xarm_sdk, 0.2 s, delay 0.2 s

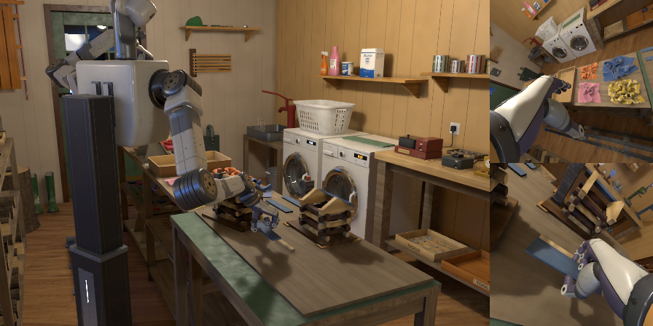R 328 -371 69, 0 0 -100, 85 -53 0, 19, tips 17 23 107, 17 69 108, 6 44 67, -10 40 59, -21 39 54. L 480 380 611, 0 0 -100, -100 0 0, 96, tips 15 12 123, 21 -106 124, 4 -106 125, -13 -107 122, -28 -104 102. Base. Camera -947 -1183 685, 79 56 -23, 58 -82 0
right.set_servo_cartesian([328.5, -371.4, 68.5, 179.8, -0.1, 57.7])
right.set_gripper_position(167)
right.move_thumb(17.1, 22.6, 106.8)
right.move_index(17.1, 69.1, 107.8)
right.move_middle(6.1, 43.9, 67.1)
right.move_ring(-9.6, 40.0, 59.4)
right.move_little(-20.5, 39.1, 53.9)
left.set_servo_cartesian([480.2, 379.5, 611.3, -180.0, -0.1, -90.0])
left.set_gripper_position(850)
left.move_thumb(15.1, 12.0, 123.1)
left.move_index(21.1, -105.6, 124.2)
left.move_middle(4.0, -106.2, 125.3)
left.move_ring(-12.6, -106.9, 121.5)
left.move_little(-28.2, -104.4, 102.2)
base.move(0.0, 0.0, 0.0)

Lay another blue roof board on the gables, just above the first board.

right.set_servo_cartesian([329.9, -372.9, 169.3, 179.9, -0.1, 57.7])
right.set_gripper_position(34)
right.move_thumb(17.4, 28.3, 105.1)
right.move_index(18.2, 62.0, 105.5)
right.move_middle(6.1, 43.9, 63.1)
right.move_ring(-10.5, 41.5, 56.5)
right.move_little(-20.8, 40.1, 52.1)
left.set_servo_cartesian([480.0, 379.7, 611.2, -180.0, -0.1, -89.9])
base.move(0.1, 0.1, 0.0)
